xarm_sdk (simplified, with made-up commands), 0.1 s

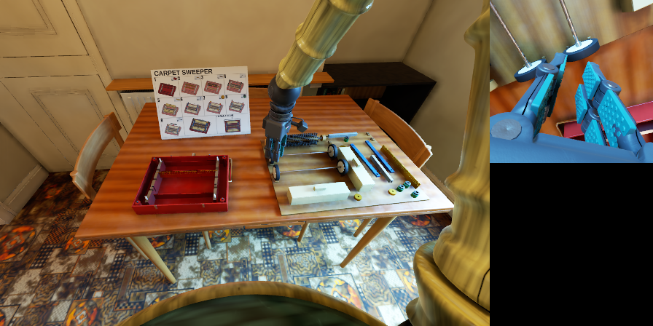R 647 -194 895, 1 1 -100, -75 66 0, 23. Base. Head -8 44. Camera 131 -12 1372, 71 -11 -70, -15 -99 0
arm.set_servo_cartesian([647.1, -193.8, 895.1, 179.7, 0.8, -131.2])
arm.set_gripper_position(175)
base.move(0.0, 0.0, 0.0)
head.move(-8.5, 44.5)

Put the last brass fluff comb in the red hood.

arm.set_servo_cartesian([642.4, -246.9, 893.8, 180.0, 0.4, -136.6])
base.move(0.1, 0.0, 0.0)
